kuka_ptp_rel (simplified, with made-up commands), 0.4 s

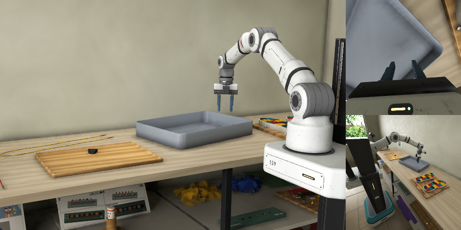R joints 103 57 56 0 67 20, -102 -695 127, 0 0 -100, -84 55 0, 46. Torso joints 507. Base. Camera 1125 1005 492, -48 -86 -19, -88 48 1

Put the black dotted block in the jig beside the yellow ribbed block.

PTP_REL {A1 0.03, A2 0.03, A3 -0.05, A4 0.04, A5 0.02, A6 -0.05}
SET_base({forward 79.9, left 0.6, turn_left 0.29})
